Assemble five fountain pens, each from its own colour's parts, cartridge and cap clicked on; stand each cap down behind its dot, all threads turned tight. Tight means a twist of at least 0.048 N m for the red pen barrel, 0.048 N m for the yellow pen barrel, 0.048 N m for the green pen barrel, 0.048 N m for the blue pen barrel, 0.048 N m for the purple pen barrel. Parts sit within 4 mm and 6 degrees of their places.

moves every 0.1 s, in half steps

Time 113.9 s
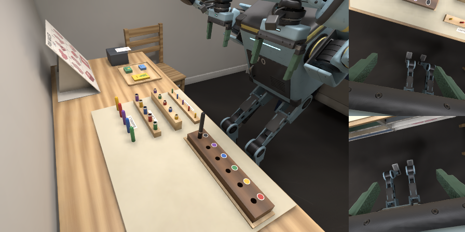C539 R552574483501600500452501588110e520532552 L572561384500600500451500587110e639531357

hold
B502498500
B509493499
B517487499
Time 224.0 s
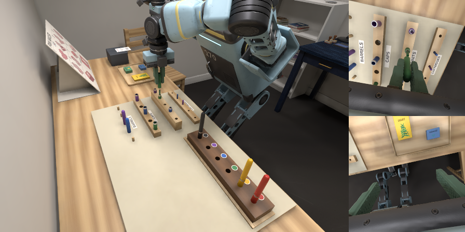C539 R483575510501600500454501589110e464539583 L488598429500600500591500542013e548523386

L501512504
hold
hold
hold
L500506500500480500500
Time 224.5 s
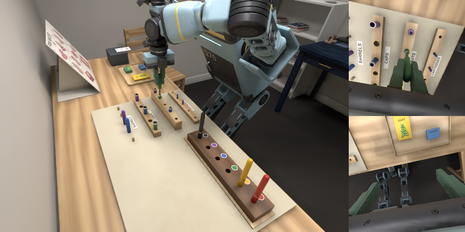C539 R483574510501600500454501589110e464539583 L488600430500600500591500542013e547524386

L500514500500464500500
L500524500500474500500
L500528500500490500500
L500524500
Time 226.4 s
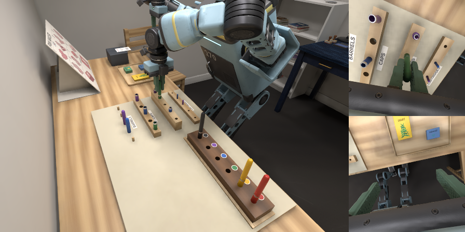C539 R483575510501600500454501589110e464539583 L487608430500600500582500558013e545526387

L500492500
hold
hold
hold
L500502497
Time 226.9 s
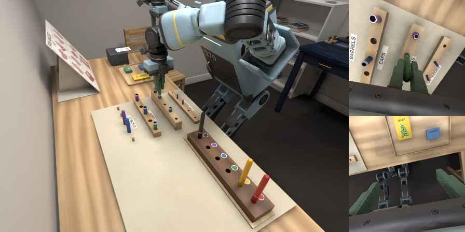C539 R483574510501600500454501589110e464539583 L487607430500600500582500558013e545525387

hold
L502506499
L500508500
L500510500
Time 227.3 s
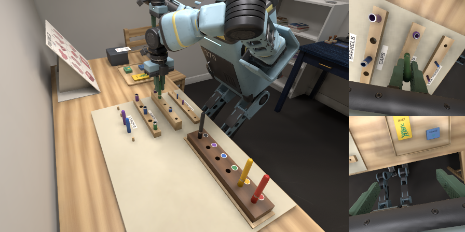C539 R483574510501600500454501589110e464539583 L488608429500600500582500558013e545526387

L500510500
L500510500
hold
hold
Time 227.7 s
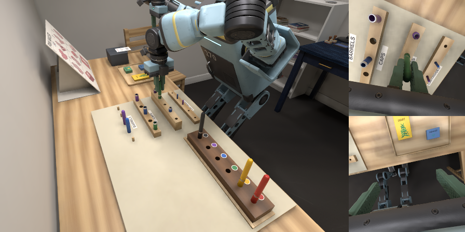C539 R483574511501600500454501589110e464539583 L487608430500600500582500558013e545526387

L500506500
L500500500
L500496500
L500492500
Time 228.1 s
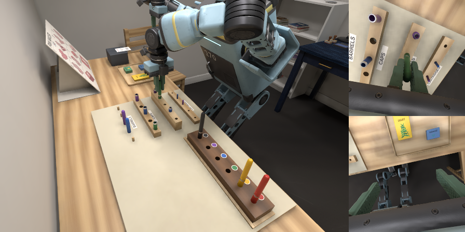C539 R483575510501600500454501589110e464539583 L487608430500600500582500558013e545526387

hold
hold
hold
L500502500
L500504500
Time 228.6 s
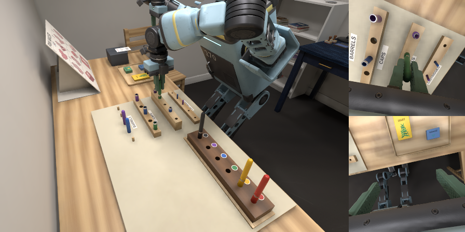C539 R483574510501600500454501589110e464539583 L487607430500600500582500558013e545525387

L500506500
L500508500
L500508500
L500508500
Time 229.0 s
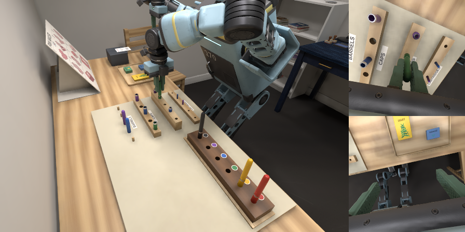C539 R483574510501600500454501589110e464539583 L487608430500600500582500558013e545526387

L500506500
hold
hold
L500506500500550500500
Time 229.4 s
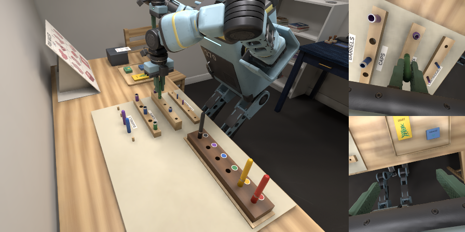C539 R483574511501600500454501589110e464539583 L487609430500600500584500555013e545526387

L500506500500600500500e498524484
L500506500500620500500
L500508500500622500500
L500508500500624500500
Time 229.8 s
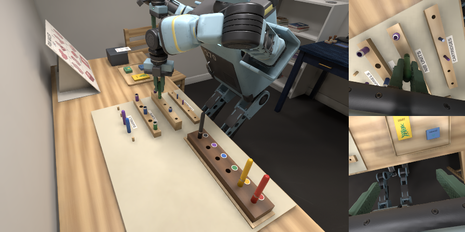C539 R483574511501600500454501589110e464539583 L487609430500600499596500471013e544532384

L500508500501622502500e498530484
L500508500500622500500e499522488
L500508500500622500500e497524490
L500508500500622500500e496530488
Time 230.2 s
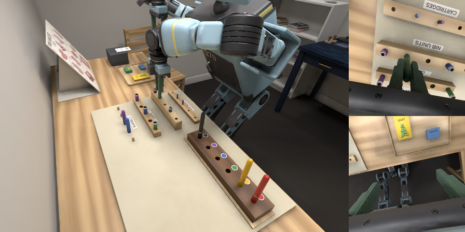C539 R483574511501600500454501589110e464539583 L487609430500600500537500407013e544537381

L500508500500622500500e497526490
L500508500500622500500e497522492
L500508500500624500500
L500508500500622500500
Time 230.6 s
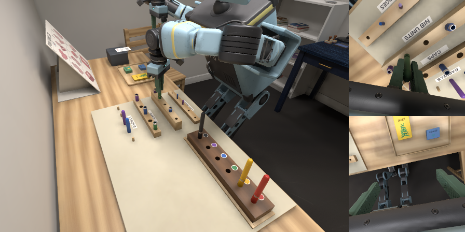C539 R483574511501600500454501589110e464539583 L487609430500600500450499413013e543541379

L500508500500622500500
L500508500500622500500e498520494
L500508500500624500500e499514496
L500508500500624500500
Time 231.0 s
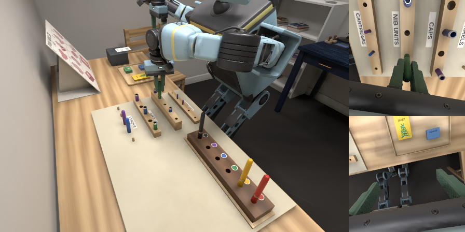C539 R483575511501600500454501589110e464539583 L487609430500600500401500486013e543545378

L500508500500622500500
L500508500500622500500
L500508500500622500500e499516496
L500508500500624500500e499510498
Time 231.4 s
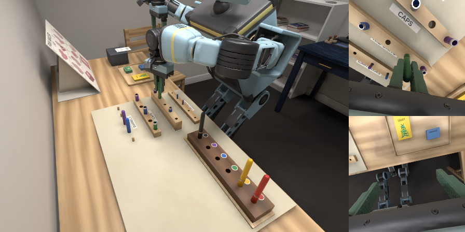C539 R483574510501600500454501589110e464539583 L488609430500600500427500568013e543549377

L500508500500624500500
L500508500500620500500
L500508500500618500500
L500508500500618500500e499512498
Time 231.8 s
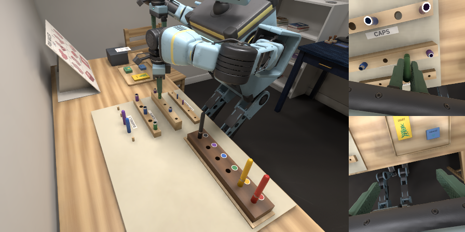C539 R483574510501600500454501589110e464539583 L488609430500600500506500600013e542552376

L500508500500614500500e499510498
L500506500500578500500e502508496
L500506500500532500500
hold
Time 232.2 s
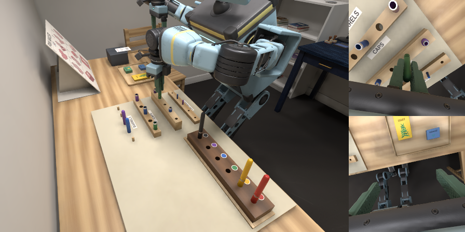C539 R483574510501600500454501589110e464539583 L488609430500600500549500587013e542553376

hold
L500500500
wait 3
L500500500500500500510
L500500500500500500508
hold
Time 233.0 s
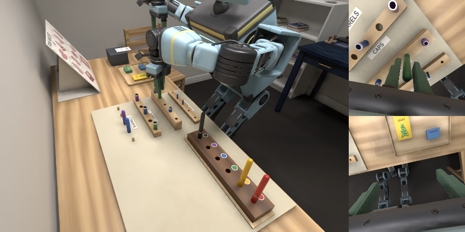C539 R483574510501600500454501589110e464539583 L488609430500600500549500587022e542553376

hold
L500502500500490500500
L500504500502448499500
L500506500502406499500
